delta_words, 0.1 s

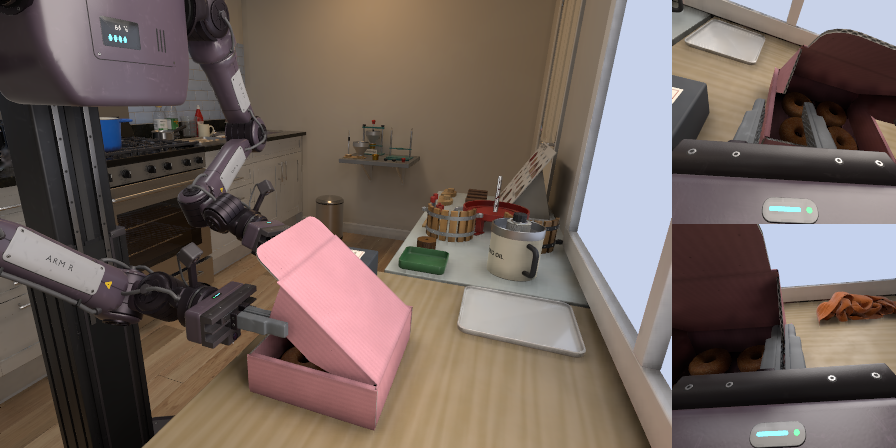R -70 305 487, 93 1 -36, -36 -1 -93, 2. L -44 292 711, 87 29 -39, -34 -22 -92, 42. Base. Camera 424, 1 30 95, 100 -2 0

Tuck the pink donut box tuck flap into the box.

R right 1 down 1 tipaway 0 close 2 L left 8 up 8 away 4 tipnear 6 tipleft 7 B500500500
